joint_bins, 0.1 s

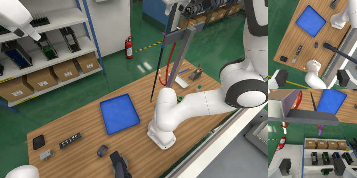R joints 46 -56 -16 93 -21 125 -167, 239 -448 1505, 25 10 -96, -13 99 6, 70. L joints 112 -25 -42 75 -11 107 -176, 336 39 1505, -1 -31 -95, -88 -46 15, 80. Camera -97 -41 1666, 51 -33 -79, -55 -84 0

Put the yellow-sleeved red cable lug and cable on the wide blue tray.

130 138 124 117 129 142 123 213 128 128 128 128 128 128 128 255
